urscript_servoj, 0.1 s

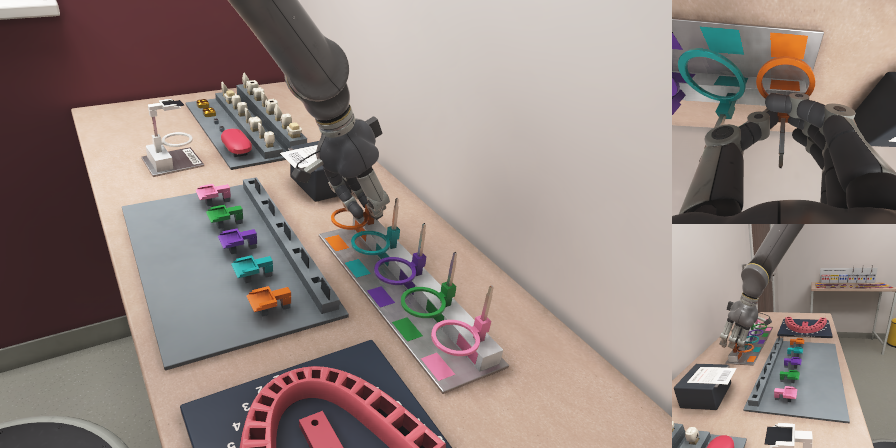R joints -23 58 6 85 -14 15 -93, 702 343 937, 34 22 -91, -56 83 -1, 10, tips 0 -19 176, 30 -12 158, 0 14 176, -30 24 178. Torso joints 926. Base. Camera 722 -516 1463, -8 83 -56, 99 12 4
servoj([-0.4039, 1.0206, 0.1055, 1.4845, -0.2407, 0.2637, -1.6315])
rq_move(239)
set_thumb([0.000, -0.019, 0.176])
set_index([0.030, -0.012, 0.158])
set_middle([0.000, 0.014, 0.176])
set_ring([-0.030, 0.024, 0.178])
set_torso([0.926])
set_base([0.000, 0.000, 0.0000])

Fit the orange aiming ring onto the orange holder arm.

servoj([-0.4037, 1.0253, 0.1059, 1.4821, -0.2410, 0.2643, -1.6322])
rq_move(255)
set_thumb([0.000, -0.014, 0.172])
set_index([0.030, -0.013, 0.158])
set_middle([0.000, 0.009, 0.171])
set_ring([-0.030, 0.025, 0.178])
set_base([0.000, 0.000, 0.0002])
